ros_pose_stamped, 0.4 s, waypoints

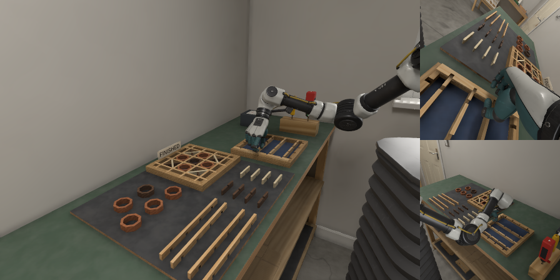R 461 -385 41, 0 0 -100, 40 92 0, 15, tips 17 26 107, 17 68 108, 6 43 74, -10 40 66, -22 39 60. Base. Camera 476 593 469, 18 -91 -36, -98 -19 -2
pose: {position: {x: 0.4614, y: -0.3850, z: 0.0407}, orientation: {x: -0.202, y: -0.979, z: -0.002, w: 0.002}}
gripper: {position: 0.0150}
thumb: {thumb_x: 0.0171, thumb_y: 0.0259, thumb_z: 0.1066}
index: {index_x: 0.0172, index_y: 0.0684, index_z: 0.1078}
middle: {middle_x: 0.0064, middle_y: 0.0434, middle_z: 0.0742}
ring: {ring_x: -0.0098, ring_y: 0.0401, ring_z: 0.0661}
little: {little_x: -0.0215, little_y: 0.0386, little_z: 0.0596}
base: {forward: 0.0000, left: 0.0000, turn_left: 0.000}

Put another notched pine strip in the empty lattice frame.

pose: {position: {x: 0.4610, y: -0.3850, z: 0.0201}, orientation: {x: -0.202, y: -0.979, z: -0.002, w: 0.002}}
gripper: {position: 0.0149}
thumb: {thumb_x: 0.0170, thumb_y: 0.0261, thumb_z: 0.1066}
index: {index_x: 0.0168, index_y: 0.0680, index_z: 0.1077}
middle: {middle_x: 0.0064, middle_y: 0.0434, middle_z: 0.0743}
ring: {ring_x: -0.0098, ring_y: 0.0400, ring_z: 0.0658}
little: {little_x: -0.0213, little_y: 0.0386, little_z: 0.0596}
